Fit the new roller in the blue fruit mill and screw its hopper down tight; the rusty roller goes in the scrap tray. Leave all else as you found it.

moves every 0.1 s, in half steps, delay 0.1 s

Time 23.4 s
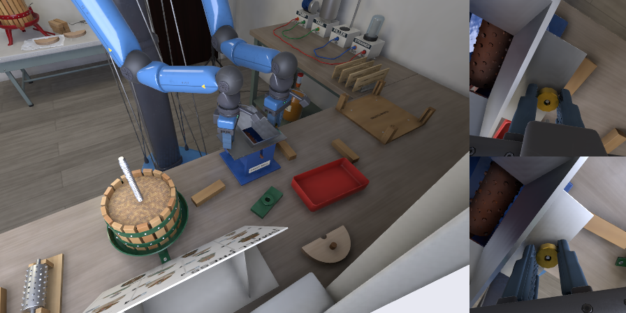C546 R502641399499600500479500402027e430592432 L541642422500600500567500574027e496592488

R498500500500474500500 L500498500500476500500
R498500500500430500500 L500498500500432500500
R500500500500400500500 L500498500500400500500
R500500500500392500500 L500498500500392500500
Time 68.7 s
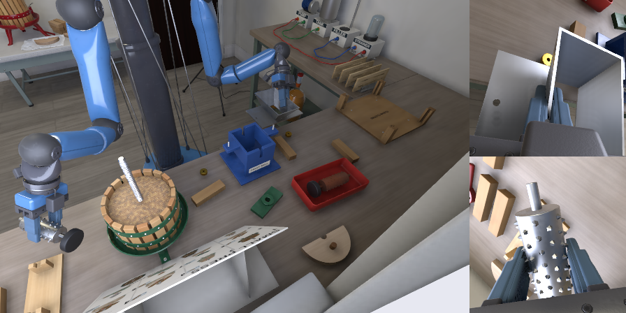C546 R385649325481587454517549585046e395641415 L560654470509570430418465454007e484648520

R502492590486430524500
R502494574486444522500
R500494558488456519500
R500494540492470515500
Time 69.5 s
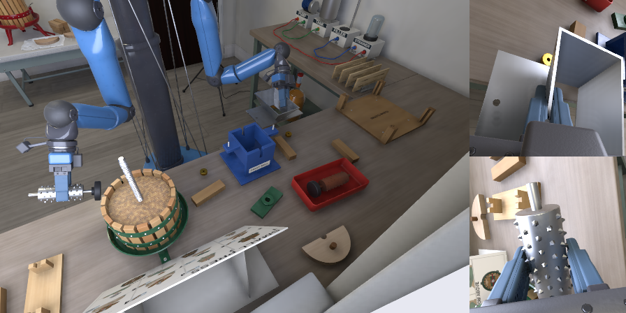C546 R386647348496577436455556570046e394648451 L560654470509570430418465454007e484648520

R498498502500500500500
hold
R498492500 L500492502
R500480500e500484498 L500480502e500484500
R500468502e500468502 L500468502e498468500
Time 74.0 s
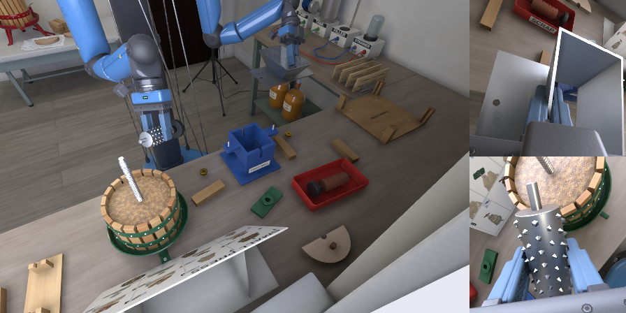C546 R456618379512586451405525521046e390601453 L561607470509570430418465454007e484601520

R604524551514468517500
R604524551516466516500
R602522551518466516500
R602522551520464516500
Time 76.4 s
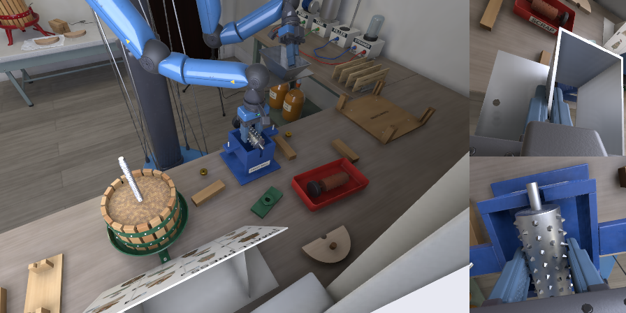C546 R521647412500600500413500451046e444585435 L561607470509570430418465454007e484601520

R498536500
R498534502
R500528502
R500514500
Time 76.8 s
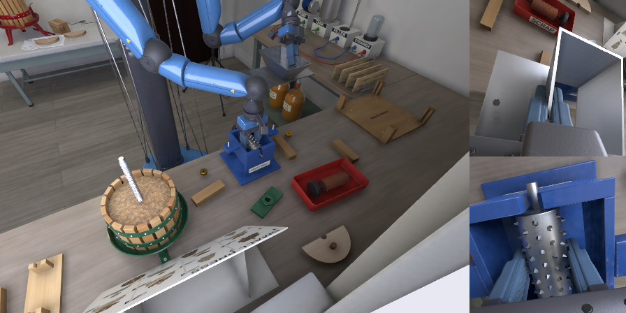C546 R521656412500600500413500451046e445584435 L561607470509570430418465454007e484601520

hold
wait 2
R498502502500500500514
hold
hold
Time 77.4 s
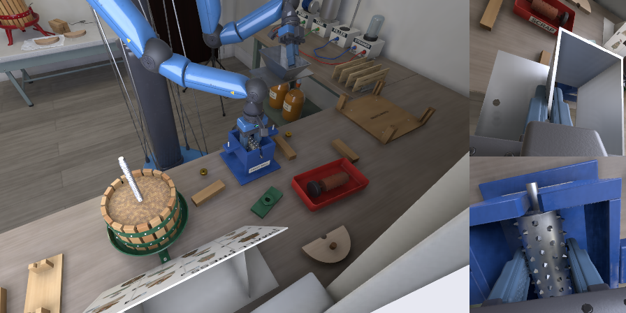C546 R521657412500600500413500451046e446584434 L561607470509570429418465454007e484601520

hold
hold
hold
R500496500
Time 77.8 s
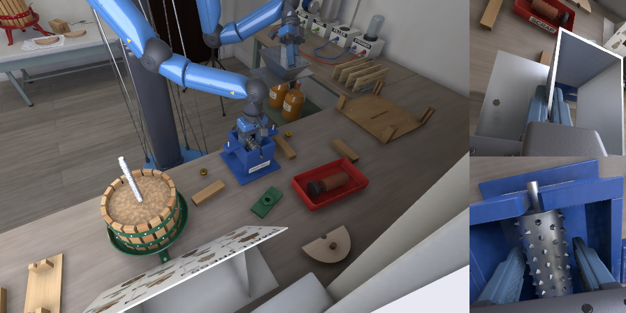C546 R521657412500600500413500451060e446584434 L561607470509570429418465454007e484601520

R498478500
R498456500 L498498498
R498434498 L490502483
R494418497500502496497 L480508462
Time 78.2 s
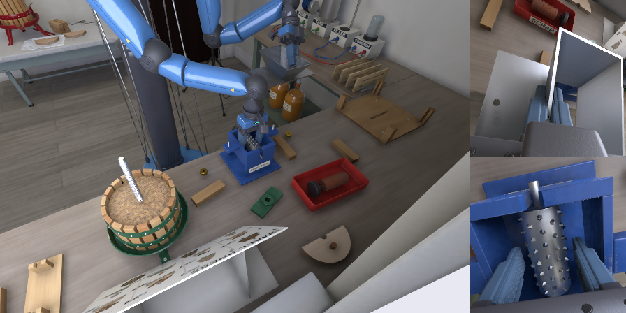C546 R521652412500600500413500451060e445584435 L561607470509570429418465454007e484601520

R474424487495508487500 L467514439
R451436475492516479500 L460520424
R428448467491524473497 L455524414
R415458461493528471494 L450524407
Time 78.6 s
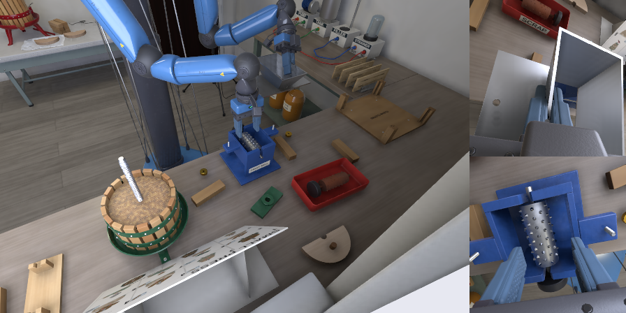C546 R516636409509599496410507456057e435590436 L555611458509570430418465454007e479601520

R407488460498528482500 L450524405
R403522462506528499497 L452526407
R408552466512528515500 L454528406
R416568471515524525500 L456528404
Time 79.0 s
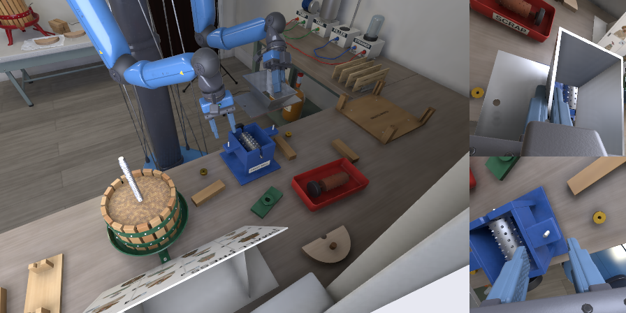C546 R496633401521598492405518475048e415598439 L544617437510570430418465454007e476601520

R429582477513520527500 L456528404
R444586482509516523500 L456528410
R465574490505510513500 L467530437
R486552498 L483532470
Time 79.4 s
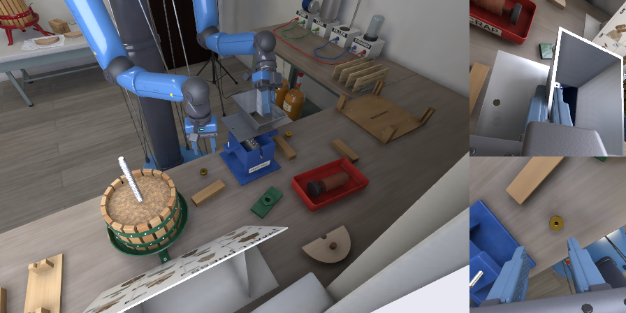C546 R480651396502600499400502492048e412599439 L534625416509570430418465454007e478601517

R496528502 L493522491
hold
R500500502
hold
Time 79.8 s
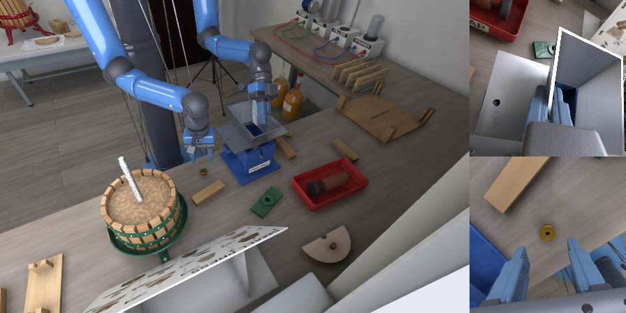C546 R478658395500600500400500494048e411599439 L532630412509570429418465454007e479601516

L500496500500498500500
hold
L498500502
L498502502
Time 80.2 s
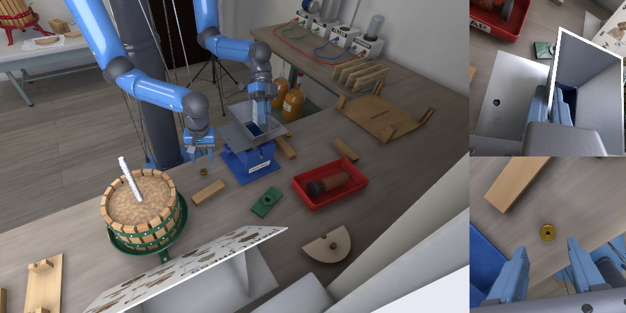C546 R479658395500600500400500494048e411599439 L532630412510571430419465454007e479601516

L498506502
L498508500
L498512500
L500516500498498502500
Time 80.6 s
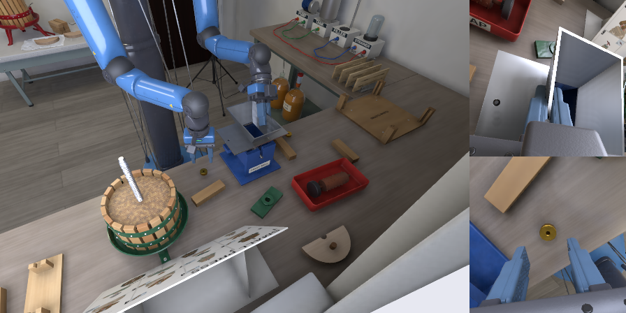C546 R479658395500600500400500494048e411599439 L532632412510571430419465454007e478601516

L500520502
L500520502
L498516502500500500500
hold
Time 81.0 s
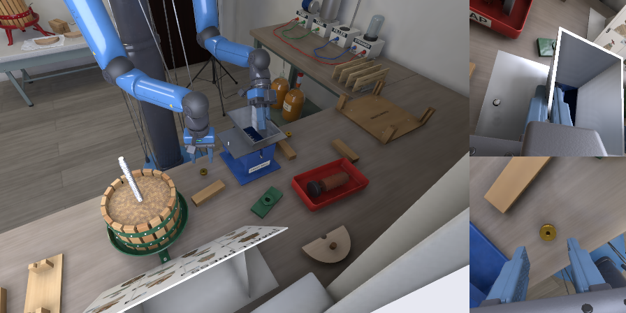C546 R479658395500600500400500494048e411599439 L532636412510570430419465453007e478601517

hold
L500502500
hold
L500504500500500500522
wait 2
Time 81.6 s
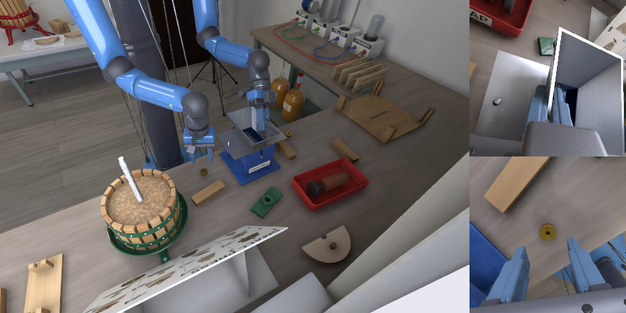C546 R478658395500600500400500494048e411599439 L532637412510571430419465453007e478601517

hold
hold
hold
L499492506
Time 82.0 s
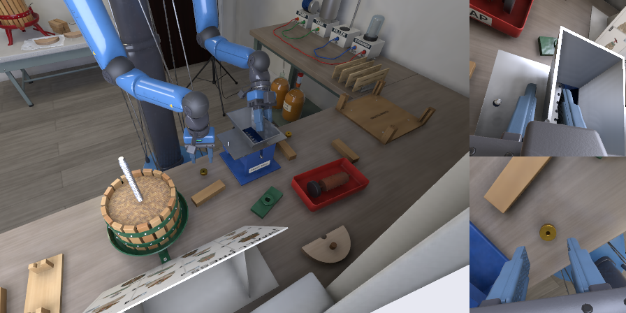C546 R479658395500600500400500494048e411599439 L532638412510571430419465453029e478601517

L496480521
L494464537
L491448551
L496446557503496506503
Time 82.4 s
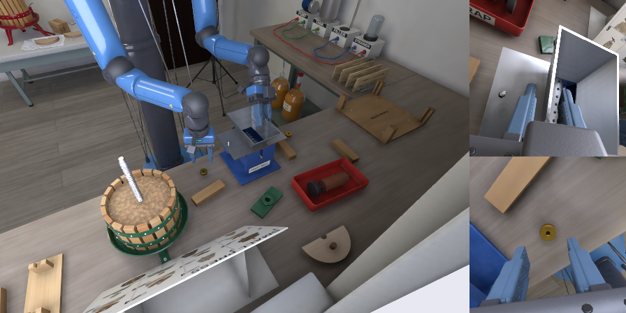C546 R479658395500600500400500494048e411599439 L531633416510571430419465453029e476601520

L507462551508486515500
L521484542513474527504
L536504534518460536500
L547516529523448542503
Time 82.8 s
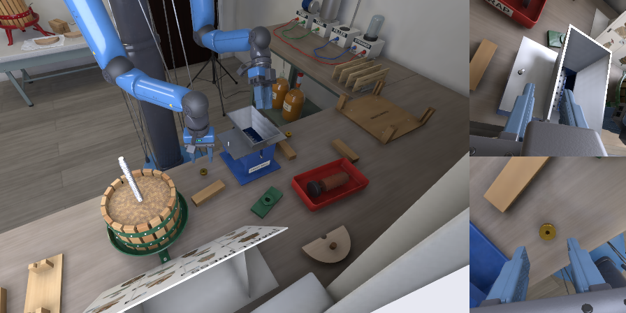C546 R478658395500600500400500494048e411599439 L533625428509575435429459443033e474601522

L554524530527440545500
L556530534531434545503
L556536538531430541500
L554542538532426535503
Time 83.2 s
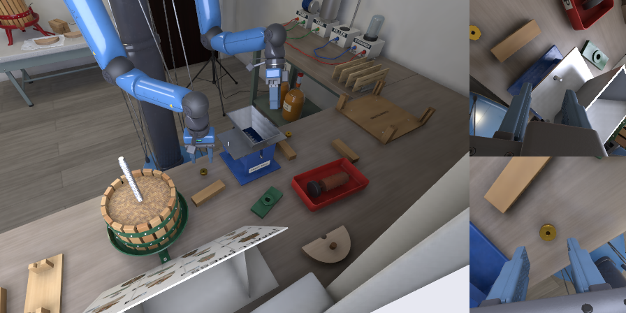C546 R479658395500600500400500494048e411599439 L544630434507589455476457413039e484601513

L556550536533424529500
L554554534533426525500
L550556533530430519500
L543554530527436511503
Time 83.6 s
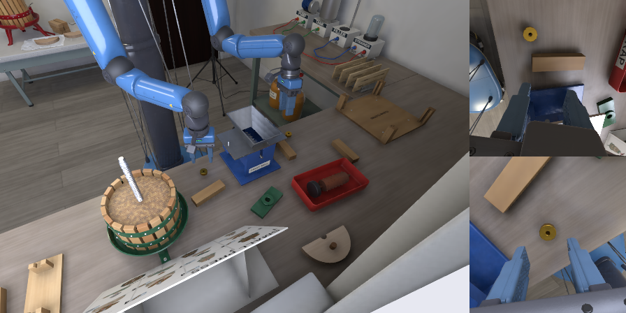C546 R479658395500600500400500494048e411599439 L556641442502598481536481409042e495598504

L535552524523448506500
L524550518516464502500
L513548509508482501500
L502538502
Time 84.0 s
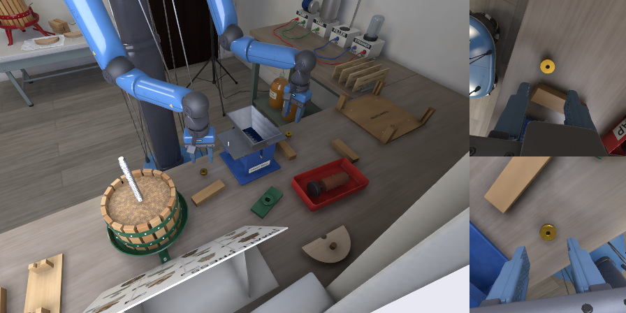C546 R479658395500600500400500494048e411599439 L564653448500600499570499429045e502594499

L500518500
hold
hold
hold
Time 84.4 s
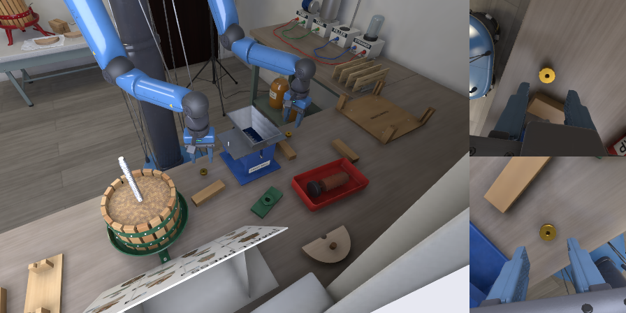C546 R479658395500600500400500494048e411599439 L565658448500600500572500430045e503594498

R500520500500506502500 L498520500500506500500
R500542498500510502500 L498542502500510500500
R500556498500510500500 L500558502500510500500
R500562498500510500500 L502562502500508500500
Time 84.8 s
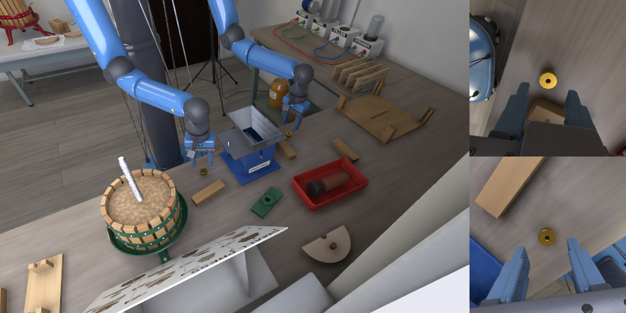C546 R478664395499600500400499498048e412599438 L565664448500600500568500427045e503594498

R500556500 L500556502
R500542500500502500460 L500542500500502498460
R500522500500500498460 L500520500500500498460
R500504500500500498460 L498504500500500500460
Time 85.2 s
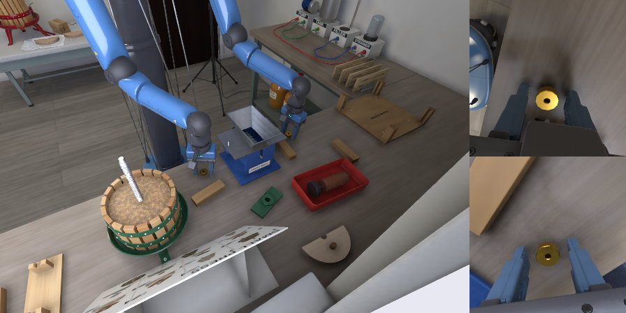C546 R479676395499600501400499502048e414598437 L565676449500600500566500425045e505593496

hold
L498500500500500500463
R500500500500500500465 L500500500
R500500500
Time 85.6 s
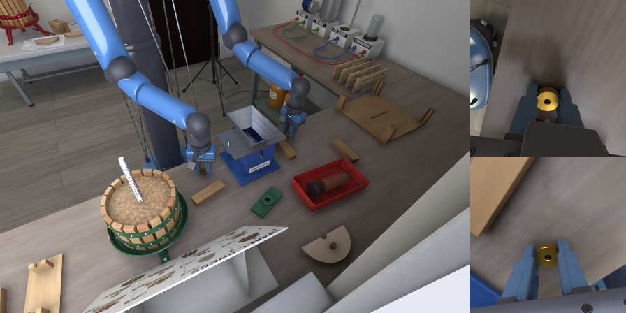C546 R479675395500600500400500502027e414598437 L565676449500600500566500425026e505592496

hold
R500496500 L500496500
R500476500 L500476500
R500450500 L500452500
R500418500500498500500 L500422500
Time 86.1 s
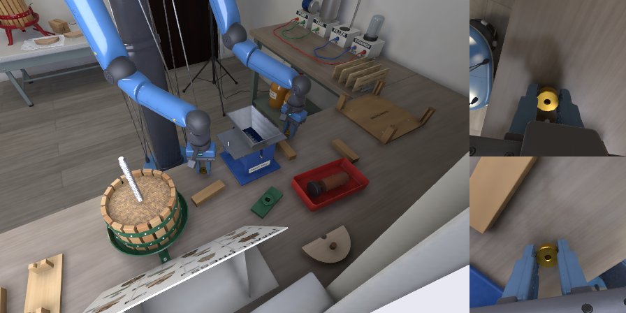C546 R479672395500600500400500502026e413598437 L565672448500600500566500425026e505593497

R502394502500496502500 L498398498500496500500
R511386505500486502500 L489390491500486500500
R525388505500472500500 L482394480500474502500
R541402506500454500500 L470412467500456502500
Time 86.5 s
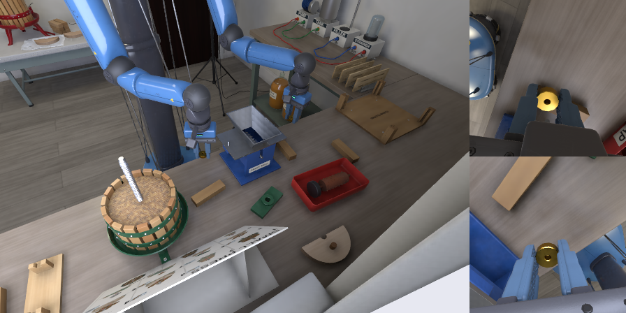C546 R480649396500600500400500494026e413599438 L563650447501600500571499430026e502594499

R553422508500438502500 L461430454500440500500
R564444511500428502500 L451444441500426500500
R564462513500426500500 L445452435500418502500
R556478512500434498500 L445468437500418502500
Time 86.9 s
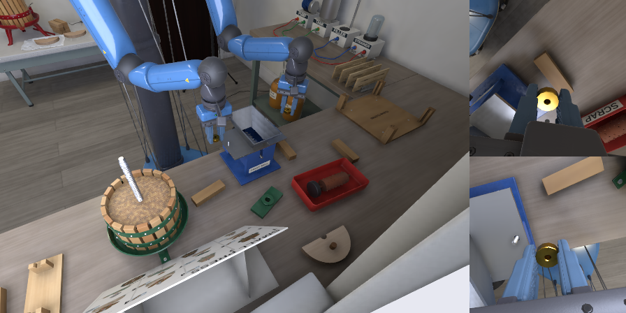C546 R493634397499600500414499448026e423595434 L554636436501600500596499471026e500594495

R545494509500446498500 L448482443500422500500
R529512507500466500500 L457492452500434500500
R515524504500482500500 L466500463498448500500
R504518502 L477514476498466500500
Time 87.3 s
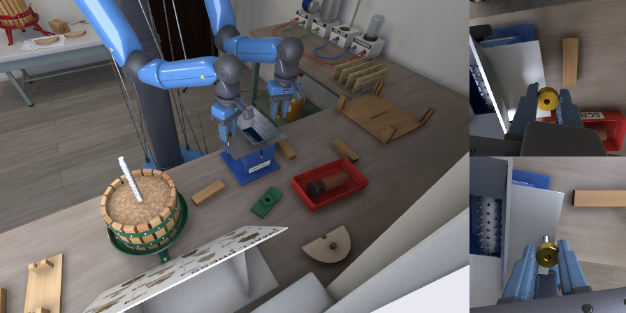C546 R501634399499600499437499422026e430592433 L544632425500600500597500525026e499592488

L489524487500482500500
R500500500 L496518496
hold
hold
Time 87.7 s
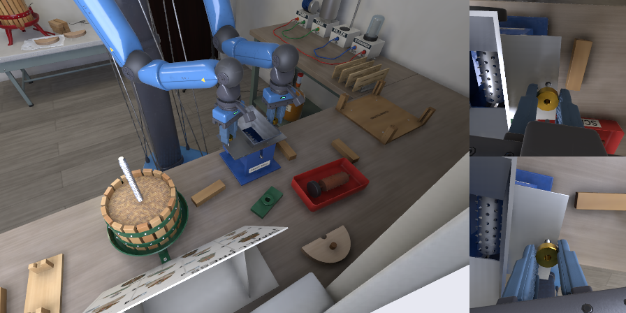C546 R501636399499600499438499421026e430592433 L541636422500600500593500536026e497592487

hold
R500500500502500500500 L500500500
R498502500 L500502500
R498508500 L500508500
R500514502 L500514500
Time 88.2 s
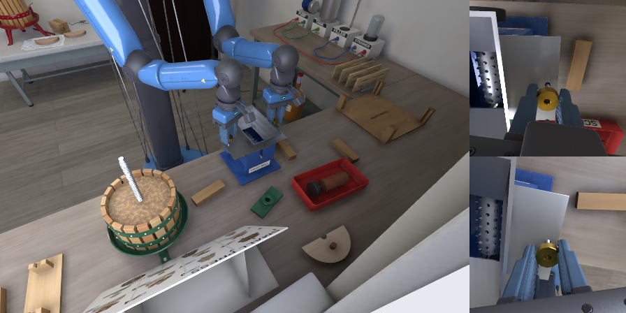C546 R501636399499600500438500421026e430592433 L541636422500600500593500536026e497592487

R500520502 L500522500
R500524500500506498500 L500524500498506500500
R500516500500546498500 L498516502498546500500
R498506500500588500500 L498504500500588500500
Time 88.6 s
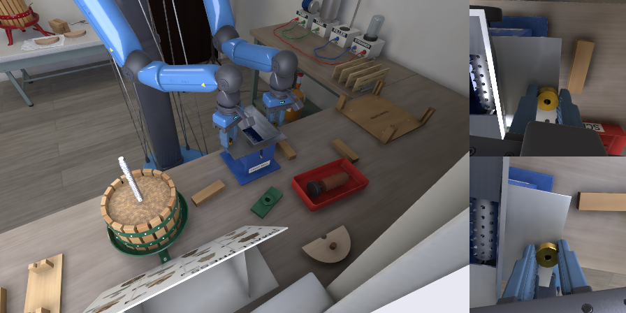C546 R501641399500600500437500422026e430592433 L542641422500600500594500534026e497592488

R500504500500606500500 L500504500500606500500
R500504500500610500500 L498504500500610500500
R500504500500610500500 L498504500500610500500
R500504500500610500500 L498504500500610500500
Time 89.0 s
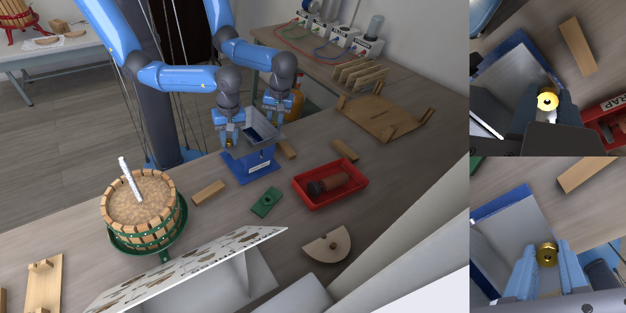C546 R501641399500600500401500485026e430592433 L541641422500600499593500463026e497592488

R500504500500610500500 L498504500500610500500
R500504500500610500500 L498504500500610500500
R500504500500612500500 L498504502500610500500
R500504500500612500500 L498504502500612500500
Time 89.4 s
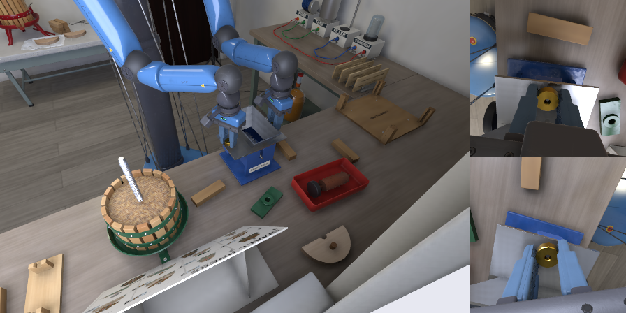C546 R501641399500600500422500562026e430592433 L541641422500600500535500406026e497592488

R500504500500610500500 L498504502500612500500
R500504500500610500500 L498504502500610500500
R500504500500610498500 L498504502500610500500
R500504500500612498500 L498504502500610500500
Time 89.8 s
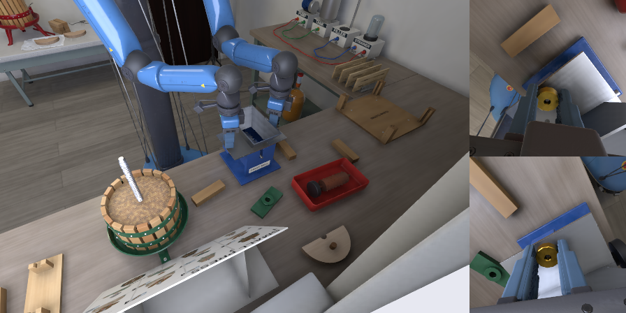C546 R501641399500600500494500600026e430592433 L541641422500600500454500411026e497592488

R500504500500612500500 L498504502500610500500
R500504500500610500500 L498504502500612500500
R498504500500610500500 L500504502500612500500
R498504500500612500500 L500504502500610500500
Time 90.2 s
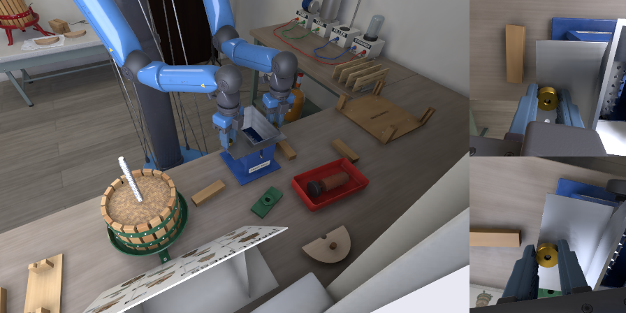C546 R501641399500600499569500572026e430592433 L541641422500600500403500474026e497592488

R498504500500612500500 L500504502500610500500
R498504500500610500500 L500504502500610500500
R498504500500610500500 L500504502500610500500
R498504500500610500500 L500504502500610500500
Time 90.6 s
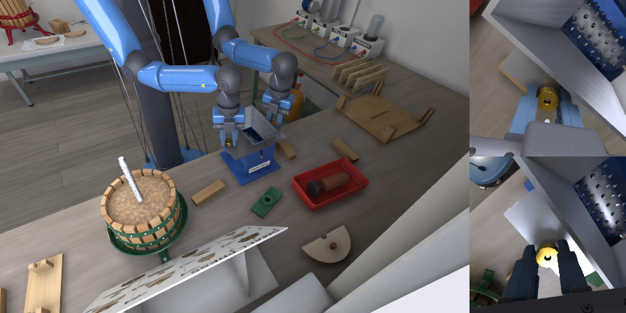C546 R501641399500600500600500497026e430592433 L541641422500600500416500554026e497592488

R498504500500610500500 L500504502500610500500
R498504500500612500500 L500504502500610500500
R498504500500612500500 L500504502500610500500
R498504500500610500500 L500504500500610500500
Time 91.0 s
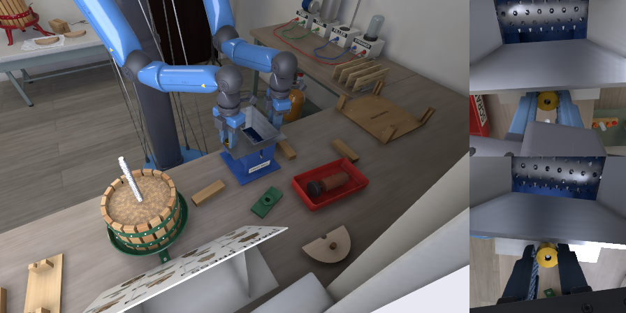C546 R501641399500600500565500424026e430592433 L541641422500600500483500599026e497592488

R498504500500610500500 L500504500500610500500
R498504500500604500500 L500504500500604500500
R498504500500564500500 L500504500500564500500
R498504500500524500500 L500504500500522500500
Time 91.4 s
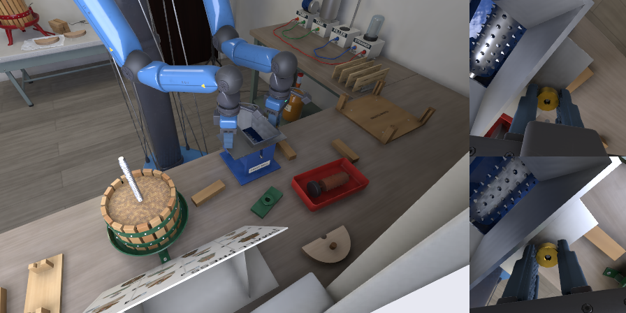C546 R501641399500600500490500401026e430592433 L541641422500600500560500580026e497592488

hold
hold
R498506500500500500510 L500506500500500500510
R498506500500500500508 L500506500500500500508
hold
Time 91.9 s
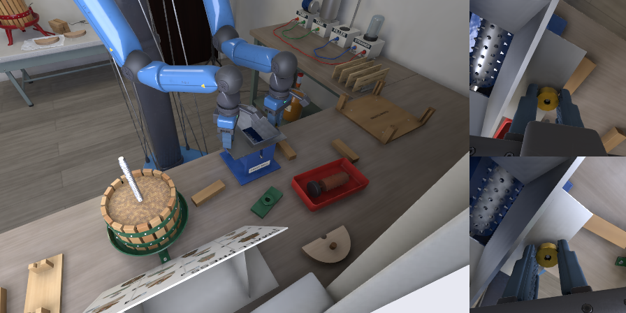C546 R501641399500600500479500402026e430592433 L541641422500600500568500574026e497592488

hold
L500502500
hold
R500498502500492500500 L498498502500492500500
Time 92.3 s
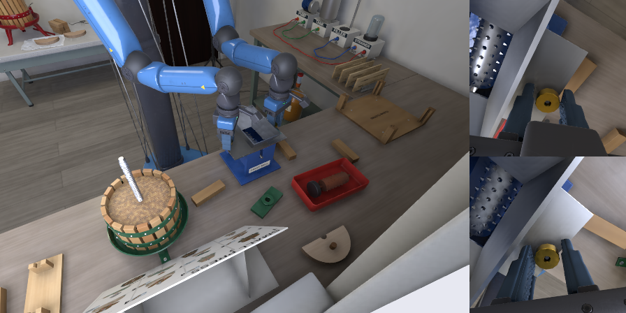C546 R501642399500600500479500402034e430592433 L542642422500600500568500574034e497592488

R500498502500454500500 L498498502500454500500
R500498500500412500500 L500498500500414500500
R500498500500394500500 L500500500500394500500
R500500500500392500500 L500500500500390500500
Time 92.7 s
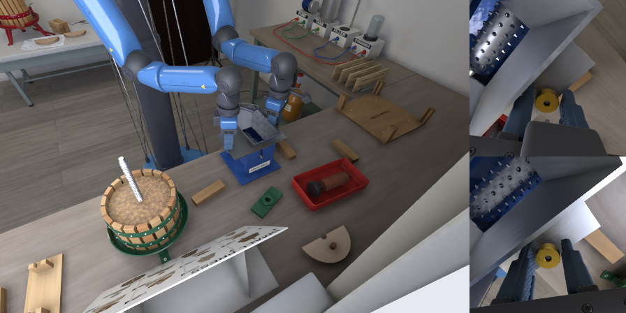C546 R501642399500600500514500401034e430592433 L541642422500600500539500592034e497592488

R500500500500392500500 L500500500500392500500
R498500500500390500500 L500498500500392500500
R498498500500390500500 L500498500500390500500
R500498500500390500500 L500498500500390500500
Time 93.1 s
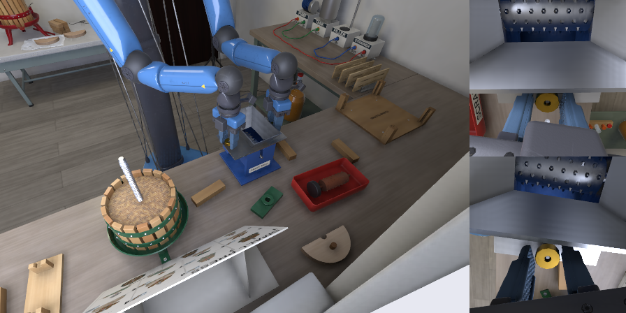C546 R501642399500600500582500443034e430592433 L542642422500600500459500591034e497592488

R500500500500390500500 L500500500500390500500
R500500500500392500500 L500500500500390500500
R500500500500392500500 L498500502500390500500
R500500500500390500500 L498498502500392500500
